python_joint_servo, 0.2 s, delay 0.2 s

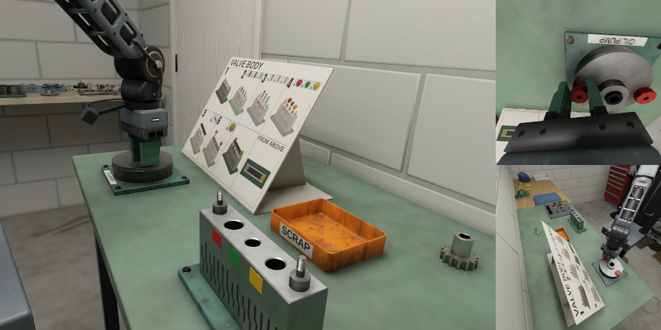R joints -24 20 111 0 49 20, 442 170 67, 0 -1 -100, -7 100 -1, 28. Torso joints 467. Camera 154 -492 297, 62 72 -33, 77 -64 4
arm.servo_j([-0.421, 0.357, 1.939, -0.007, 0.850, 0.355])
arm.gripper.move(0.028)
torso.move(0.467)

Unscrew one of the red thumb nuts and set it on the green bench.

arm.servo_j([-0.403, 0.362, 1.931, -0.005, 0.854, -0.640])
arm.gripper.move(0.022)
